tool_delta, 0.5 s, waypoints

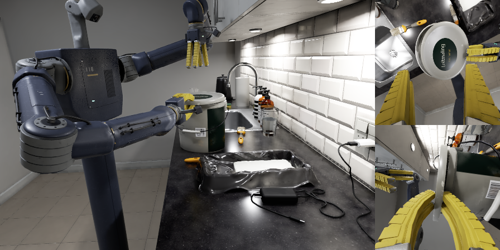R -1 174 962, 42 -8 91, 3 100 7, 9. L 45 41 1065, 0 100 0, -40 0 -92, 110. Camera 409, -2 27 96, 100 6 0

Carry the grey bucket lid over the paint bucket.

R501505498469499500491 L499500499
